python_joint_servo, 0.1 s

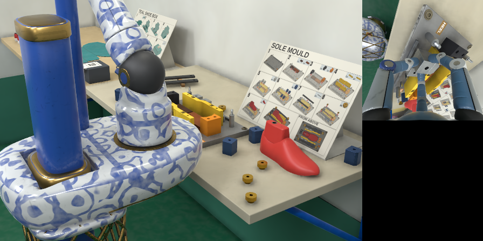R joints -100 41 -35 112 5 26 70, 284 406 914, 36 -1 -93, 93 -1 36, 28, tips 0 -17 143, 22 9 145, -23 9 146. Torso joints 592. Base. Camera -401 -962 1487, 47 79 -40, 86 -51 -1
arm.servo_j([-1.743, 0.723, -0.614, 1.958, 0.081, 0.456, 1.215])
arm.gripper.move(0.028)
arm.move_thumb(0.000, -0.017, 0.143)
arm.move_index(0.022, 0.009, 0.145)
arm.move_middle(-0.023, 0.009, 0.146)
torso.move(0.592)
base.move(0.000, 0.000, 0.000)

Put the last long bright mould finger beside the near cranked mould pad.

arm.servo_j([-1.729, 0.736, -0.607, 1.953, 0.083, 0.445, 1.210])
arm.gripper.move(0.013)
arm.move_thumb(0.000, -0.015, 0.142)
arm.move_index(-0.013, 0.005, 0.126)
arm.move_middle(0.013, 0.004, 0.125)
